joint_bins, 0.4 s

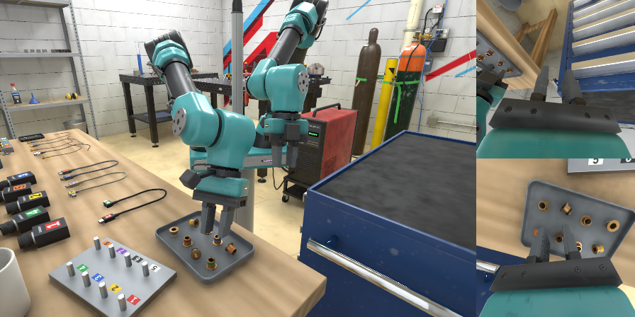R joints -3 55 62 136 -50 55, 817 -188 927, 36 -21 -91, -52 -86 -1, 25. L joints -27 43 95 -31 41 51, 673 -5 997, 24 -8 -97, -4 100 -9, 25. Camera 1264 -222 1250, -92 16 -37, 17 99 0

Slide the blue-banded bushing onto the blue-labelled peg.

129 131 130 127 131 130 69 128 128 128 128 128 128 69
